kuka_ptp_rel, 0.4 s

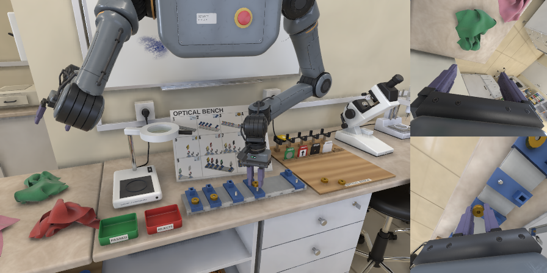R joints 20 35 -117 118 -40 -77 -172, -54 -135 72, -8 -5 -100, 60 80 -8, 26. L joints -41 17 33 129 14 -88 0, 191 592 257, 0 57 -82, -48 72 50, 94. Torso joints 577. Base. Camera -766 142 562, 91 -13 -39, -14 -99 -2

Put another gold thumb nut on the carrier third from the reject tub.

R: PTP_REL {A1 -3.36, A2 -13.16, A3 2.78, A4 -6.89, A5 -18.33, A6 -5.15, A7 -0.28}
R: GRIP(0.0)
L: PTP_REL {A1 -0.03, A2 0.10, A3 -0.16, A4 -0.04, A5 0.02, A6 0.03, A7 0.18}
